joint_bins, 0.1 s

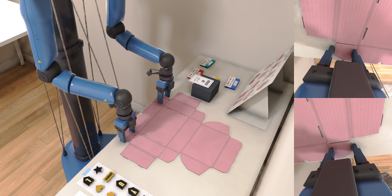R joints -19 -12 95 3 -82 18, 338 -114 14, 0 5 -100, 1 -100 -5, 60. L joints 0 -14 97 3 -83 0, 337 203 14, 0 -5 -100, 0 -100 5, 60. Torso joints 811. Base. Camera 893 -769 937, -43 64 -64, 83 56 0

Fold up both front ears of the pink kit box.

126 129 128 128 127 131 163 126 127 129 128 127 130 163 128 128 128 128
